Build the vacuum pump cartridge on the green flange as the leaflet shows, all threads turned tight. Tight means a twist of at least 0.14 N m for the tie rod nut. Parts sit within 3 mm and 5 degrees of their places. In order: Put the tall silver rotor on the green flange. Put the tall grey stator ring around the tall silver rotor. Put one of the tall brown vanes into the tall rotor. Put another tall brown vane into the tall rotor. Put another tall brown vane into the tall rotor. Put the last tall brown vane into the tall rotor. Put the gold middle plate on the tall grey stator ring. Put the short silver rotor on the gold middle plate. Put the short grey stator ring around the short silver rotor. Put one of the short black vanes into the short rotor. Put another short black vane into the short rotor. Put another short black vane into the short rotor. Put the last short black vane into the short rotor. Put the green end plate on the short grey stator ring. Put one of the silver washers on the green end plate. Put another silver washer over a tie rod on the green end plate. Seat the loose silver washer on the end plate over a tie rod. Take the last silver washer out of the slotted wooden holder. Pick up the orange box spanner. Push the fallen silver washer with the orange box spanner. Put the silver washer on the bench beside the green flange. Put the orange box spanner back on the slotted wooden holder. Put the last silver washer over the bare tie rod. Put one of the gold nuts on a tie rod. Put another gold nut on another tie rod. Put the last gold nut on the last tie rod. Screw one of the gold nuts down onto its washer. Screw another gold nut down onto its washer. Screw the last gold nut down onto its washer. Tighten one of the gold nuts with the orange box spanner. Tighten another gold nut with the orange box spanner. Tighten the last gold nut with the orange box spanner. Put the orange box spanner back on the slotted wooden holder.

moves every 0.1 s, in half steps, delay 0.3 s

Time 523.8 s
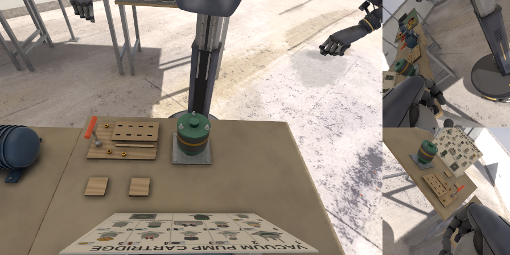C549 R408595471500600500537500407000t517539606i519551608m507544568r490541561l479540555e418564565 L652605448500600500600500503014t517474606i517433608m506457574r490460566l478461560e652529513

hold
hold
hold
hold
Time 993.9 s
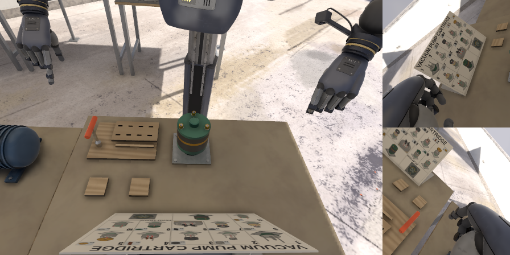C549 R407589386500600499518499402071t515488623i515606624m506543574r490540566l478539560e379539485 L584586347499600499562501578015t517474606i517432608m507456574r490460566l479461559e649526427

R490492510
hold
hold
hold
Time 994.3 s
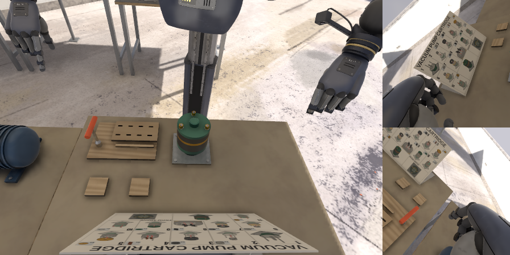C549 R404585389500600500520500402071t515488623i515606624m506543574r490540566l478539560e380540490 L584586347499600499562501578015t517474606i517432608m507456574r490460566l479461559e649526427

hold
R500500500
hold
hold
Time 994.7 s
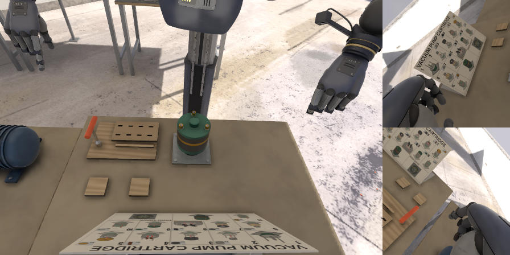C549 R404585389500600500520500402071t515488623i515606624m506543574r490540566l478539560e380540490 L584586347499600499562501578015t517474606i517432608m507456574r490460566l479461559e649526427

hold
hold
hold
hold
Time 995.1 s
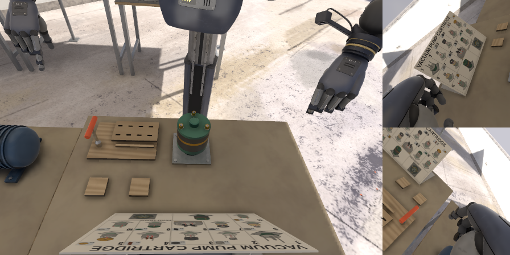C549 R404585389500600500520500402071t515488623i515606624m506543574r490540566l478539560e380540490 L584586347499600499562501578015t517474606i517432608m507456574r490460566l479461559e649526427

hold
